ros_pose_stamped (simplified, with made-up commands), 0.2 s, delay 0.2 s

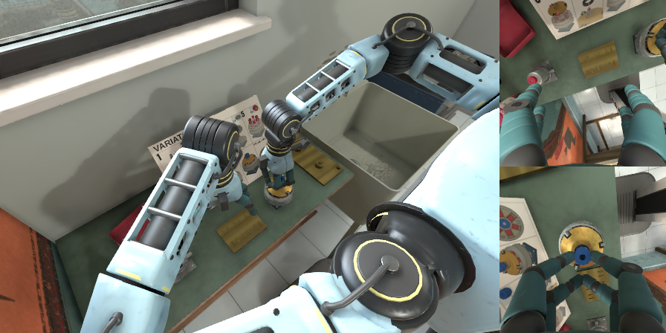R 384 83 108, -3 -1 -100, -99 16 3, 18, tips 18 -17 130, 19 17 131, -19 5 126, -19 -5 126. L 344 277 196, 0 0 -100, -30 -95 0, 112, tips 19 67 131, 19 -66 131, -19 -66 131, -19 66 131. Base. Camera 99 391 684, 50 -38 -78, -59 -80 1
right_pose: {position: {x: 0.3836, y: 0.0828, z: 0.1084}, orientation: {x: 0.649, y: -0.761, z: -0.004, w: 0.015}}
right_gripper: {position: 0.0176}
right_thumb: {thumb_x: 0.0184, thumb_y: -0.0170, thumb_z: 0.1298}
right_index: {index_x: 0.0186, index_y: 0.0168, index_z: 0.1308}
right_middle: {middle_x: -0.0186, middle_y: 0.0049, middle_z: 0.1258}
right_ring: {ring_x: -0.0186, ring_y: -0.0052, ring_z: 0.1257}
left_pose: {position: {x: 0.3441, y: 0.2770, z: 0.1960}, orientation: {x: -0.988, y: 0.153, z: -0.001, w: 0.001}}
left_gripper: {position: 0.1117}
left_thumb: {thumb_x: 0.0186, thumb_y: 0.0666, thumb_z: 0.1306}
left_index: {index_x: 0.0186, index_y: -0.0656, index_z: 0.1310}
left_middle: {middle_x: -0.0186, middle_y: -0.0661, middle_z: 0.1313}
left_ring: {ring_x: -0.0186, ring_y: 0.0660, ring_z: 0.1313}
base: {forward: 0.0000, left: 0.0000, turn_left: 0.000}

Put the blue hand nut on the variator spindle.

right_pose: {position: {x: 0.3975, y: 0.0716, z: 0.1081}, orientation: {x: 0.197, y: -0.980, z: -0.012, w: 0.011}}
right_gripper: {position: 0.0028}
right_thumb: {thumb_x: 0.0186, thumb_y: 0.0049, thumb_z: 0.1199}
right_index: {index_x: 0.0186, index_y: -0.0197, index_z: 0.1078}
right_middle: {middle_x: -0.0186, middle_y: -0.0150, middle_z: 0.1128}
right_ring: {ring_x: -0.0186, ring_y: 0.0148, ring_z: 0.1128}
left_pose: {position: {x: 0.3442, y: 0.2768, z: 0.1962}, orientation: {x: -0.988, y: 0.153, z: -0.001, w: 0.001}}
left_thumb: {thumb_x: 0.0181, thumb_y: 0.0665, thumb_z: 0.1305}
left_index: {index_x: 0.0186, index_y: -0.0657, index_z: 0.1309}
left_middle: {middle_x: -0.0186, middle_y: -0.0660, middle_z: 0.1314}
left_ring: {ring_x: -0.0186, ring_y: 0.0659, ring_z: 0.1313}
